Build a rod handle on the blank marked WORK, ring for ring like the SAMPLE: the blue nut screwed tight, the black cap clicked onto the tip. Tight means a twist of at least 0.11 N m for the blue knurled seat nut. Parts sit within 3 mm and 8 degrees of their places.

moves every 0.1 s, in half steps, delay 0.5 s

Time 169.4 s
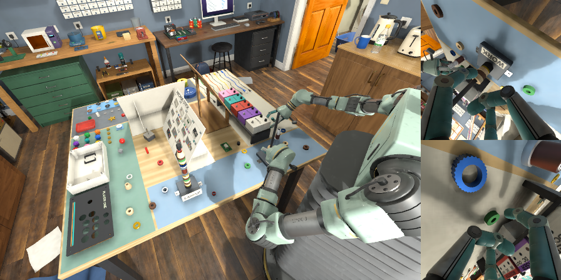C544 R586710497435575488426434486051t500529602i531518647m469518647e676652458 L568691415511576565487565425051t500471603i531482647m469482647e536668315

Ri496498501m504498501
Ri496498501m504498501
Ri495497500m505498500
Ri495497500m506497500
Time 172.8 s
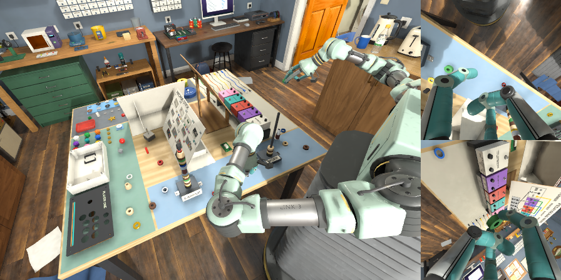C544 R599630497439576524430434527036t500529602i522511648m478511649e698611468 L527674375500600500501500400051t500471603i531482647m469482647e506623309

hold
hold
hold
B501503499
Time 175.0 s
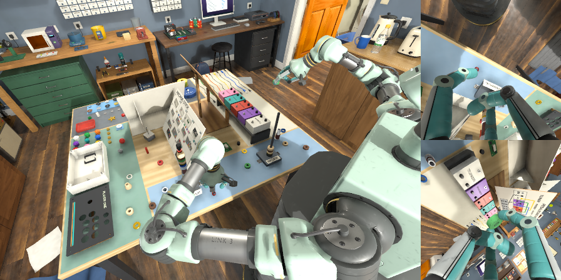C544 R576622472443576533435434538036t500529602i522511648m478511649e669609435 L492674358500600500491500400051t500471603i531482647m469482647e464623294

B518574478
B518574478
B518574478
B518574479
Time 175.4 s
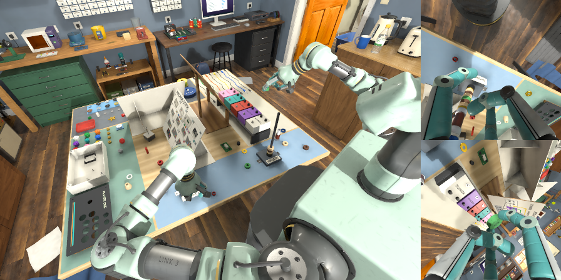C544 R558622456446576537437434542036t500529602i522511648m478511649e646609411 L467674348500600500484500401051t500471603i531482647m469482647e431623285

B518574479
B518573479
B517571479
B517569480
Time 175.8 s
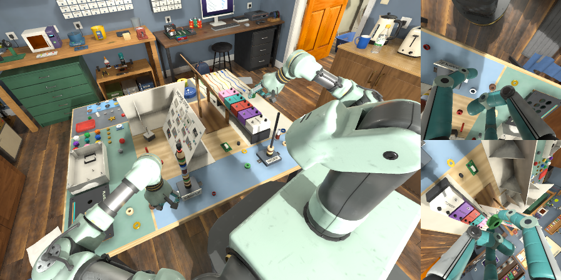C544 R542622444448576540440435545036t500529602i522511648m478511649e630609396 L445674341500600500479500402051t500471603i531482647m469482647e409623281

B516566480
B515563481
B514561482
B514558483
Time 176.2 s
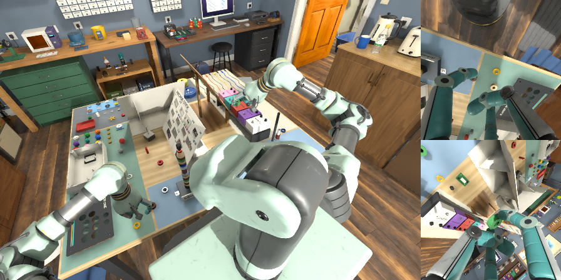C544 R520622430451576543443435550036t500529602i522511648m478511649e603609373 L416674334500600500472500404051t500471603i531482647m469482647e373623276

B513554484
B512550486
B511545487
B510541488
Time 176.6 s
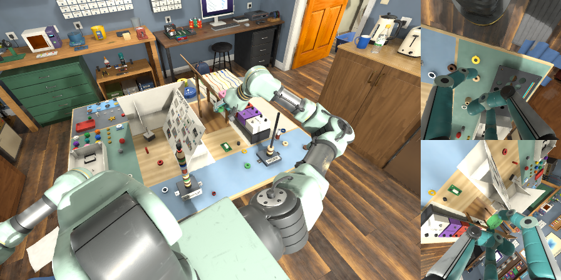C544 R503622419453576546446435553036t500529602i522511648m478511649e582609358 L393674330500600500467500406051t500471603i531482647m469482647e347623274

B509536489
B507531491
B506526492
B505521494
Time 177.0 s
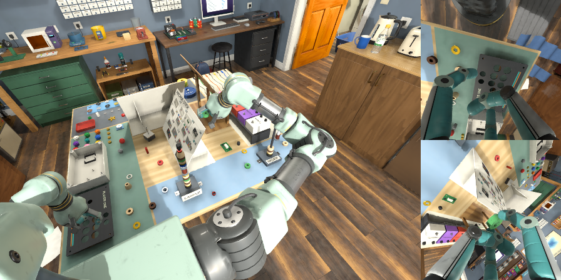C544 R488622412456576548448435555036t500529602i522511648m478511649e565609348 L374674327500600500462500407051t500471603i531482647m469482647e327623274

B504516495
B502511497
hold
hold
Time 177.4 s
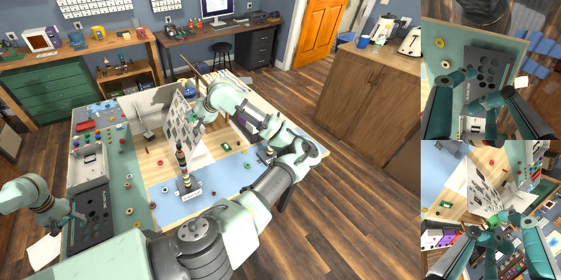C544 R478622407457576549450435557036t500529602i522511648m478511649e554609341 L362675326500600499460500409051t500471603i531482647m469482647e314623274

hold
hold
hold
hold
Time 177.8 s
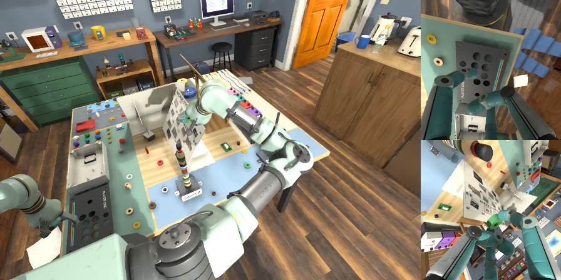C544 R474622405458576550451435557036t500529602i522511648m478511649e550609339 L357675326500600500458500409051t500471603i531482647m469482647e309623275

hold
hold
hold
hold
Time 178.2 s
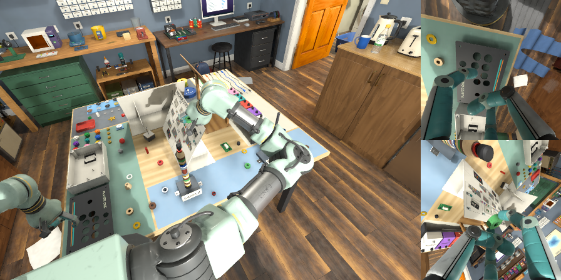C544 R475622406458576550451434557036t500529602i522511648m478511649e551609339 L358674326500600499458500409051t500471603i531482647m469482647e310623275

Lt500518517i495503489m505503489
Lt500545530i504498494m496498494
Lt500559536i511494503m489494503
Lt500559526i518490507m482490507
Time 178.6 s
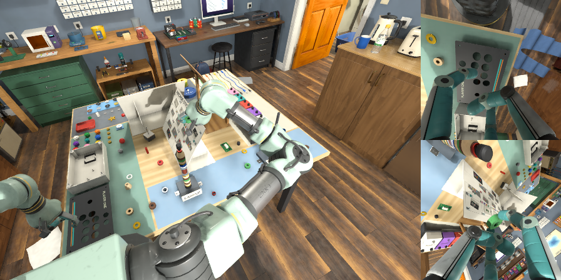C544 R474622406458576550451435557036t500529602i522511648m478511649e550609339 L357674326500600499458500409051t500471603i531482647m469482647e310623275

Lt500544513i520489504m480489504
Lt500534504i519489500m481489500
Lt500533500i523486500m477487500
Lt500523500i516490501m484491501
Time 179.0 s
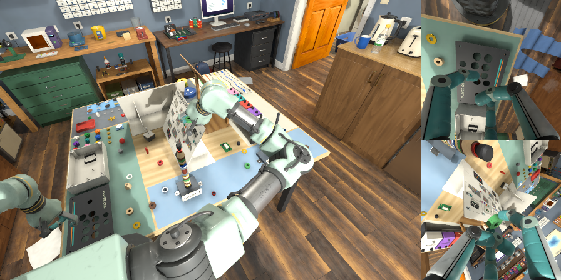C544 R474622406458576550451435557036t500529602i522511648m478511649e551609339 L357674326500600499458500409033t500491621i528484640m472484640e310623275

Lt500513500
Lt500504500i505497499m495497499
Lt500503499
Lt500504499
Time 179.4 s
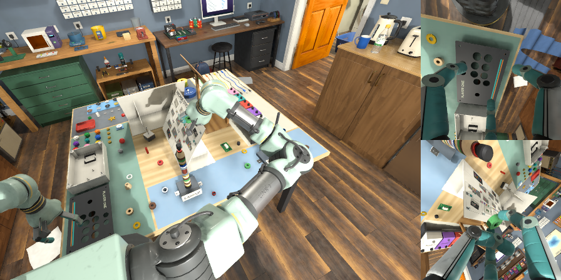C544 R474622406458576550451435557036t500529602i522511648m478511649e551609339 L357674326500600499458500409100t500556647i551471647m448471647e310623275

Re492512506 Lt500502500
Re485528511 Li501500500m499499500
Re473546518 Lt500499500
Re467554520
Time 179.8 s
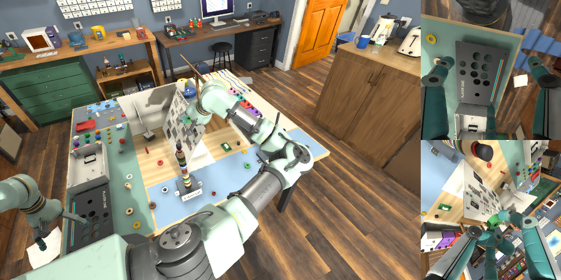C544 R474622406458576550451435557036t500529602i522511648m478511649e551609339 L357674326500600499458500409142t500580647i568460647m432461647e310623275

Re463560520
Re457558523
Re449562525
Re445560525
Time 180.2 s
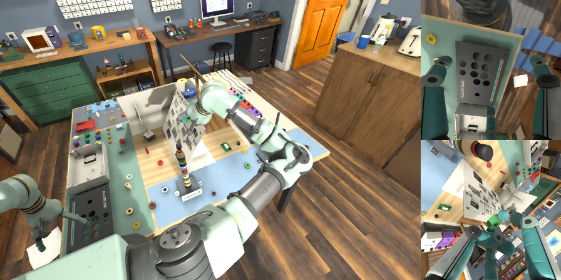C544 R474622406457575550451434557036t500529602i522511648m478511649e550610340 L357674326500600499458500409142t500583647i571459646m429459646e310623275

Re439558526
hold
Re471524512
hold
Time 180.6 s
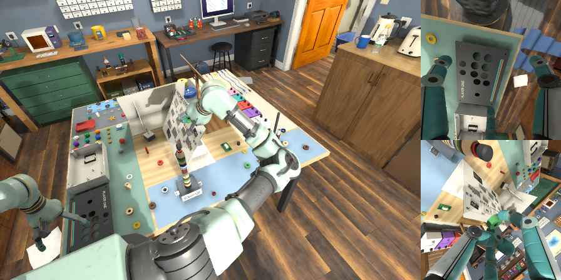C544 R474622406457575550451434557036t500529602i522511648m478511649e545619342 L357674326500600499458500409142t500582647i571459646m429459646e310623275

hold
hold
R518498501500504500500 Lt500497500i497501500m503501500
R540500506500508500500 Lt500489500i490506500m510506500
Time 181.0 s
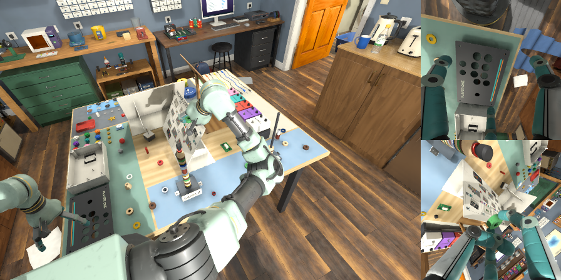C544 R474622406457575550451434557036t500529602i522511648m478511649e536629346 L357674326500600499458500409142t500582647i571459646m429459646e310623275

R569502514500514500500e525506478 Lt500488500i490506500m510506500
R589502517500520500500e526508474 Lt500490500i490506500m510506500
R608504521500524500500e530510470 Lt500493500i490506500m510506500
R622506525500526500500e532508466 Lt500495500i490506500m510506500
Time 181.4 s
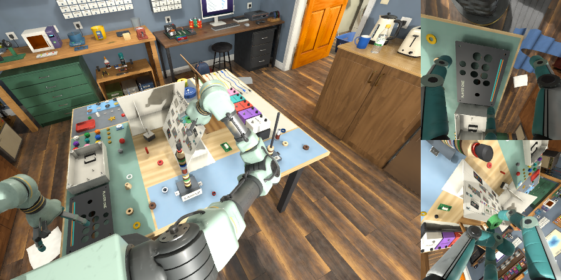C544 R474622406458576550451434557036t500529602i522511648m478511649e535630346 L357674326500600499458500409142t500582647i571459646m429459646e310623275

R628508526500528500500e528510468 Lt500495500i490506500m510506500
R632506528500528498500e522510473 Lt500494500i490506500m510506500
R632506528500530498500e515508481 Lt500493500i490506500m510506500
R632506528500530498500e509506487 Lt500492500i490506499m510506499
